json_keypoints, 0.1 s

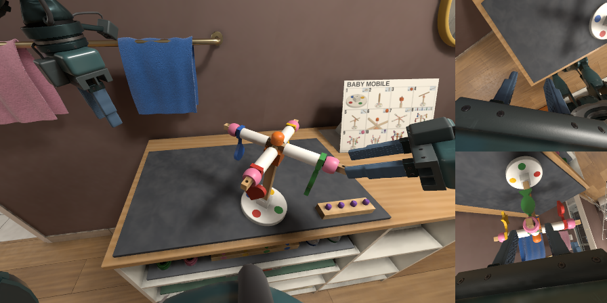R 373 -194 1110, 36 70 -62, -89 46 0, 48. L 402 290 1161, 8 -4 -100, -50 -87 -1, 48. Base. Head 7 39. Camera 114 10 1323, 77 9 -63, 12 -99 0
{"right": {"points": [329.3, -278.0, 1184.3, 403.1, -210.0, 1110.2, 343.0, -178.5, 1110.4]}, "left": {"points": [391.8, 295.0, 1280.1, 384.9, 260.9, 1160.3, 418.6, 319.6, 1160.8]}, "base": [0.0, 0.0, 0.000], "head": [0.118, 0.677]}

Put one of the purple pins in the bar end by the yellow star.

{"right": {"points": [335.7, -296.7, 1194.5, 399.8, -224.4, 1115.7, 336.6, -199.9, 1115.9]}, "left": {"points": [392.3, 295.1, 1280.1, 385.3, 261.0, 1160.3, 419.0, 319.7, 1160.8]}, "head": [0.116, 0.677]}
